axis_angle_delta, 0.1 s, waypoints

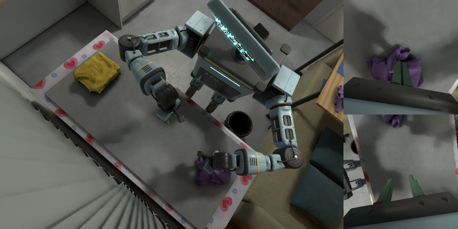R 447 -109 230, 2 26 -97, 100 -9 0, 40. L 498 187 80, 1 -1 -100, -99 11 -1, 2. Base. Camera 718 -85 1086, -32 -3 -95, -54 83 16

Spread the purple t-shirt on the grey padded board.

right position: -0.4 -0.7 0.4; rotation: 0.99 -0.12 -0.06 6.2
left position: 0.0 0.2 7.6; rotation: 0.95 0.12 -0.28 0.1; gripper: 0.0
base: 0.0 0.0 0.0
